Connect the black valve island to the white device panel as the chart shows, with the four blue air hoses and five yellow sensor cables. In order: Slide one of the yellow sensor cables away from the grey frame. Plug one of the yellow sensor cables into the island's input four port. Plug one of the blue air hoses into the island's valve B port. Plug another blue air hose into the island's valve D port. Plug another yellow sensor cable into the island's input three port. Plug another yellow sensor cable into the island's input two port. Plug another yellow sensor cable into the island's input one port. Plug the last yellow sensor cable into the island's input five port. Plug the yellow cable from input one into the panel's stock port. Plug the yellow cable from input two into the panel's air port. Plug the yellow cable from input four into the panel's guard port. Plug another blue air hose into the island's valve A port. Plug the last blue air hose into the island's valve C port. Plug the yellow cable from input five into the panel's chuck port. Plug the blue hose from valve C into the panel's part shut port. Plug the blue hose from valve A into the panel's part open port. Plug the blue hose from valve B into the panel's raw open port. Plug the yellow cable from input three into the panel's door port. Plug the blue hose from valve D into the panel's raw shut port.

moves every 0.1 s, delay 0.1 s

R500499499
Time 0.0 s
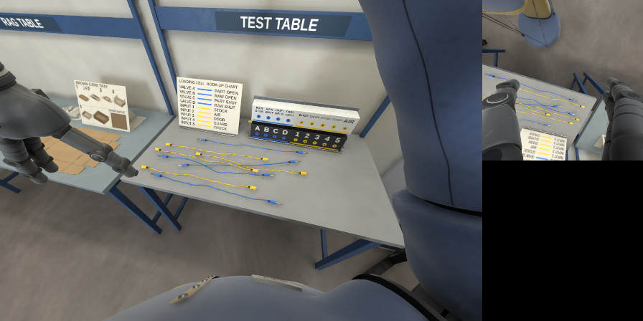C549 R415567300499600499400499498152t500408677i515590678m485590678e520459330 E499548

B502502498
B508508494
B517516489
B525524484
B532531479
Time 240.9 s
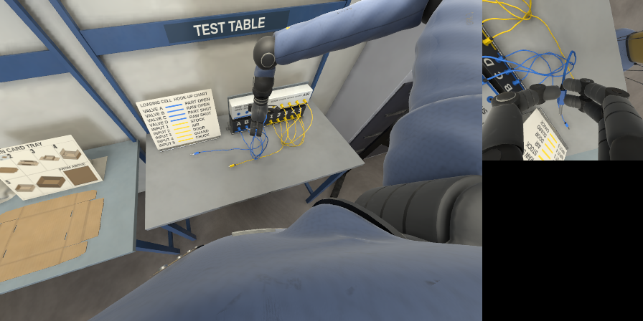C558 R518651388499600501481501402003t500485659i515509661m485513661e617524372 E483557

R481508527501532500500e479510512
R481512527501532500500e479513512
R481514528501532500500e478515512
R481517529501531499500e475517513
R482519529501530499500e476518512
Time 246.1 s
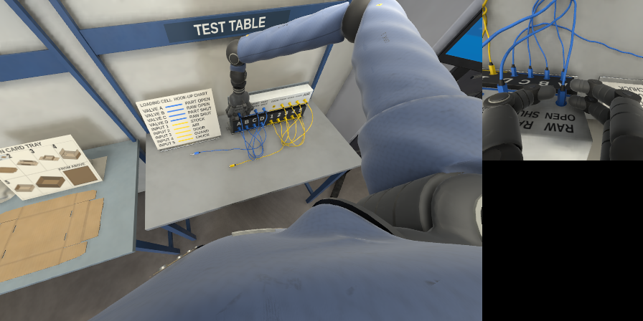C558 R497669432502600503405503469022t500477659i515521659m485521660e584538386 E483557

R499493498
R500485496t500501500
R501477493i500499500m500499500
R500469485500497500500e506484497
R498467474499493500500e507481496
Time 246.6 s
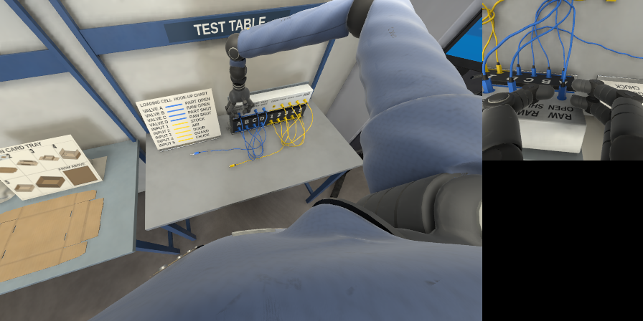C558 R498662430503600504405504469026t500475659i515524660m485524660e585535385 E483557

R494482460499485500500e509487496
R491500449499477500500
R490507446499473500500
R490506448499470500500
R492503449499469501500e502499499
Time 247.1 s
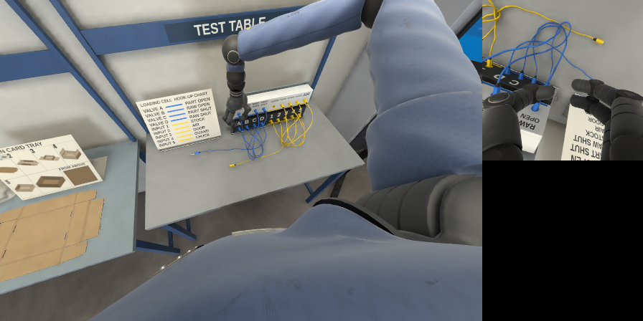C558 R494657410501600504420504440026t500475659i515524660m485524660e590529384 E483557

R493501450499469501500e501497499
R493502452498469501500e500498499
R494509454498469500500
R495523464498469500500
R496538476498469500500
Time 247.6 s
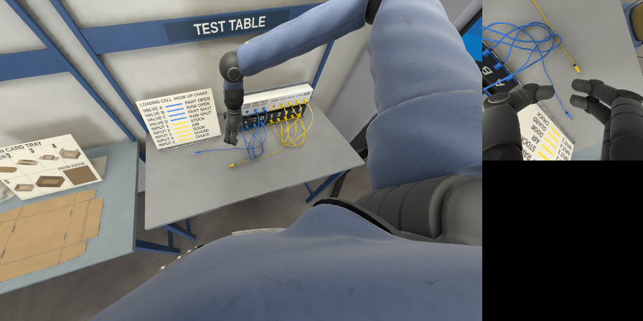C558 R490661382498600503473502404026t500475659i515524660m485524660e589527384 E483557

R497547483499471500500e493529506
R498548487499474501500e490527505
R498543489499479501500
R498537490500484501500
R499528492500490501500
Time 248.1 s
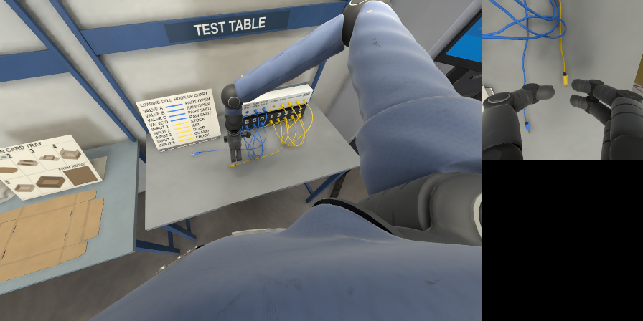C558 R489686374498600499522500402026t500475659i515524660m485524660e582541386 E483557

R499519494500496500500
R499510496501499500500
R499504498
hold
hold
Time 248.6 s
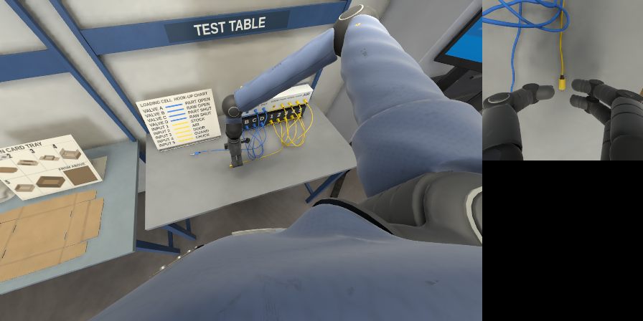C558 R489694372497600500528500404026t500475659i515524660m485524660e580548387 E483557

hold
R499503499500499500500
R498509499500499499500
R498515500500498499500
R497518500501498499500e491510502
R498520499501498499500
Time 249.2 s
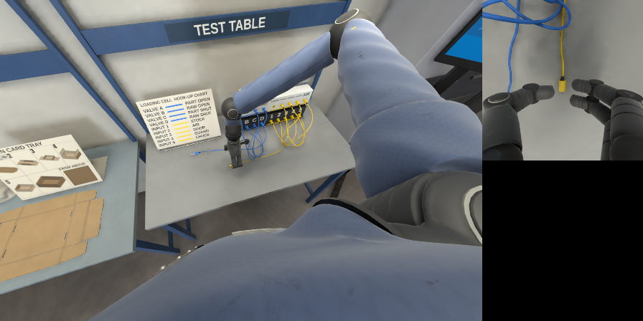C558 R489699373498600499530500405026t500475659i515524660m485524660e578551388 E483557

R497520499
R499517499
R500513498
R500508499
R499505499
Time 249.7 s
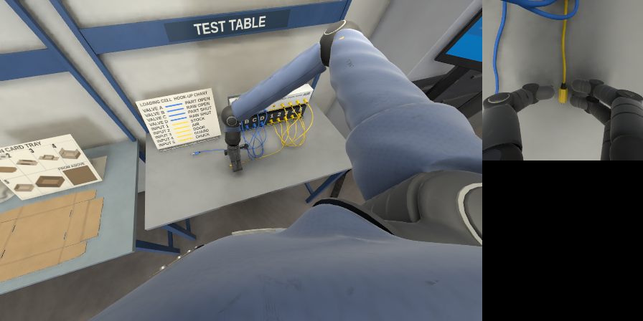C558 R488708373499600500532500405026t500475659i515524660m485524660e574557388 E483557

hold
hold
hold
Rt500505500i500495500m500495500
R500499498500499500500
Ri500495500m500495500
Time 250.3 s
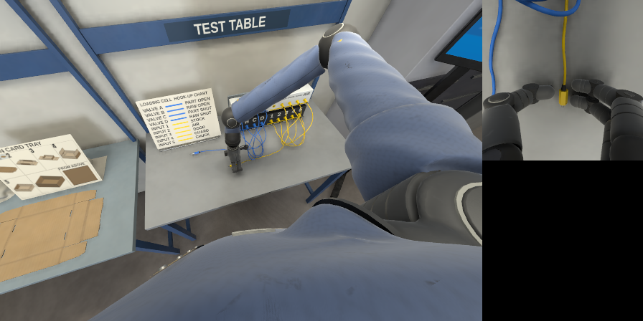C558 R488710373499600500532500405024t500476659i515523660m485523660e574558388 E483557

Rt500503500i500495500m500495500
R499498499500500501500t500503500i500495500m500495500
Rt500503500i500495500m500495500
Rt500504500i500495500m500495500
Rt500504500i500495500m500495500
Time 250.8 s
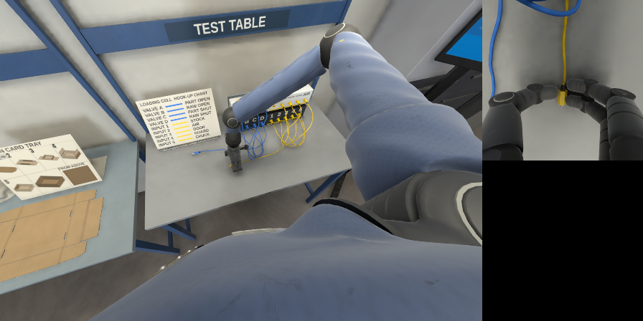C558 R488710373498600500533500405010t500482659i515515660m485515660e575558388 E483557

Rt500504500i500495500m500495500
Rt500499499i500495500m500499499
R500498499t500505497i500496498m500494497
R500494499t500514491i500490493m500487493
R501487497t500522486i500484489m500482489
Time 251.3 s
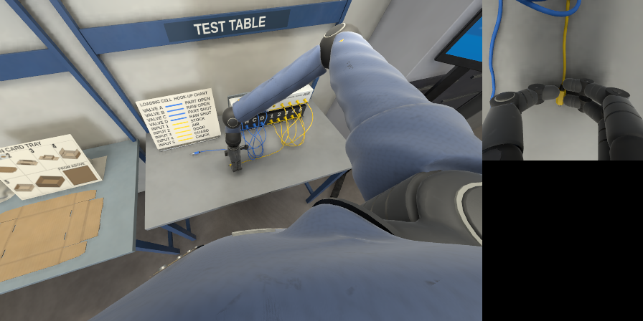C558 R488710373498600500533500405005t500483659i515509661m485512661e575558388 E483557

R505479492t500523484i500483489m500480488
R512475485t500523484e516483498
R523480471e526495494
R534488460i500482488e543513489
R543493457t500523483m500479487
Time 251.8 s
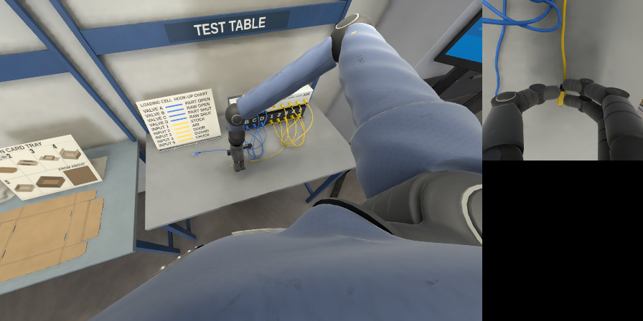C558 R492701368498600500533501405003t500485660i515509660m485512661e583554387 E483557

R549491460
R554487467
R556481476e563486475
R554475487499504500500e565480469
R551472495499508499500
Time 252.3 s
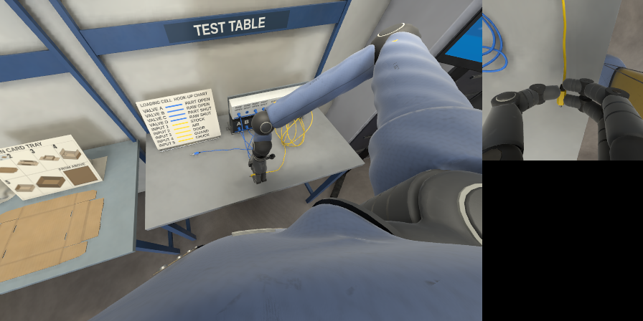C558 R521694348497600501533501405003t500485660i515509661m485512661e612554377 E483557

R550468504500512499500
R549464513501517499500e566477452
R545464521500520499500e556479453
R539463529501522499500
R534464534501524499500e541499457
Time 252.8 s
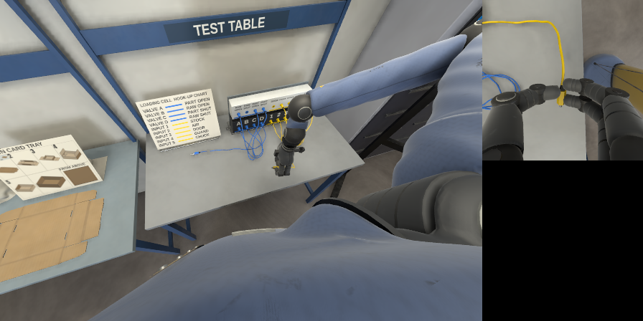C558 R548677352497600502507502400003t500485660i515509661m485512661e646543353 E483557

R531463537501525499500
R527466542501526498500
R521470548502526498500
R512478553502527498500
R503486557501527498500e484489518
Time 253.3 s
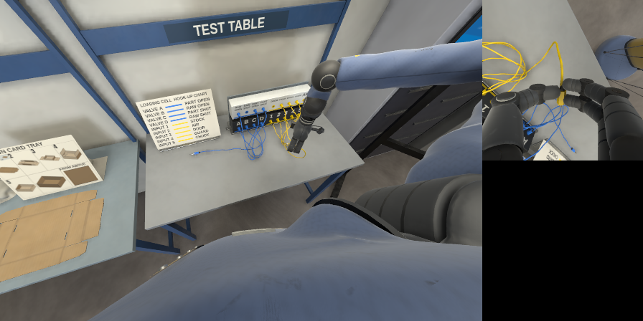C558 R564660371499600504466503406003t500485660i515509661m485512661e661540337 E483557

R495494560501526498500e473483529
R489499560502525498500e468487533
R486501560502524498500e464494535
R486503559502523498500e463498534
R486508558502521498500e462503533
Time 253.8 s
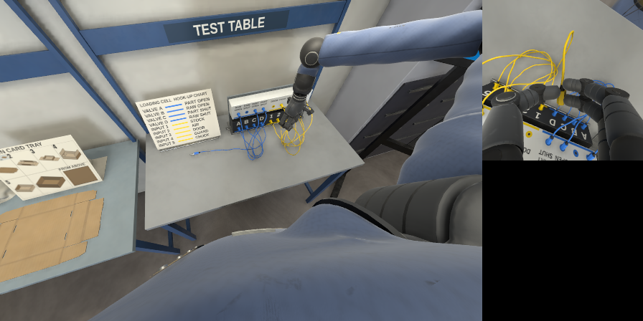C558 R564657403504600505425506434003t500485660i515509661m485512661e647533352 E483557

R486514556502519499500e460507532
R487518548502515499500e463509528
R489519538502511499500e468512523
R491517525502507499500e477513516
R494514516502503500500e485511510
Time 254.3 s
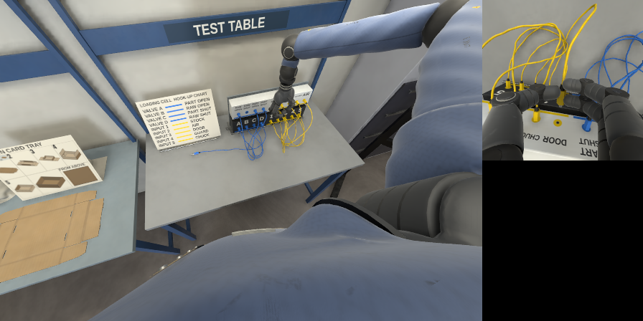C558 R557666434508600503407509465003t500485660i515509661m485512661e626536368 E483557

R496508509
R498502503
hold
hold
R499499499
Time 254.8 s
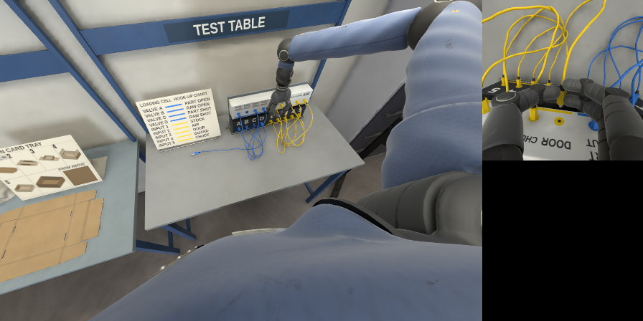C558 R556670439508600504406509468003t500485660i515509661m485512661e622538370 E483557

R498499502
R496498507499500499500
R495497512498501499500
R494497514497501499500
R495498511
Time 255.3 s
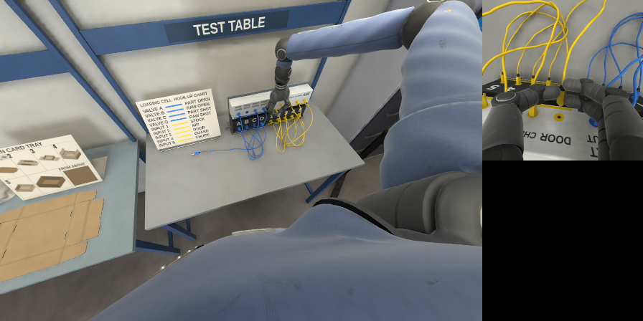C558 R554670442509600503406509468003t500485660i515509661m485512661e618538373 E483557

R496498508
R498498505
R498497504
R497497505
R496498507
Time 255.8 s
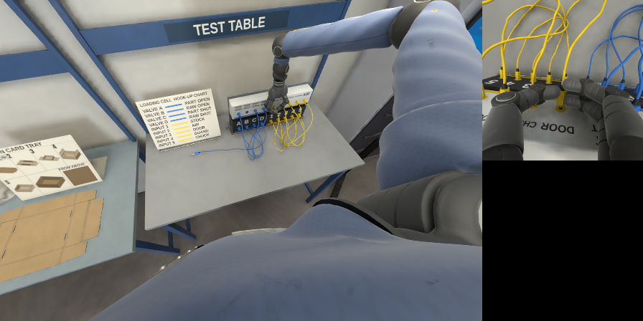C558 R553670447509600501405509469003t500485660i515509661m485512661e613539375 E483557

R496499509
R496498511
R496499510
hold
R497498507
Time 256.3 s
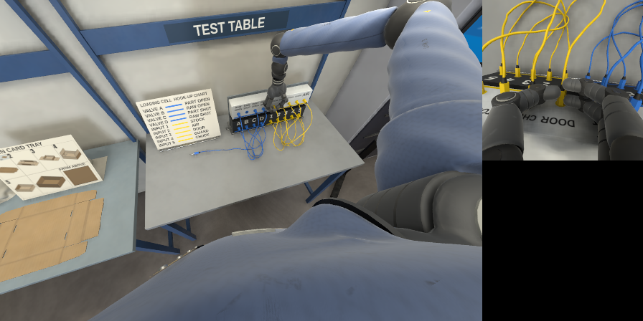C558 R552670450509600500406509468003t500485659i515509661m485512661e611540377 E483557

R498498504
R498498502
R499498500
Re495499502
hold
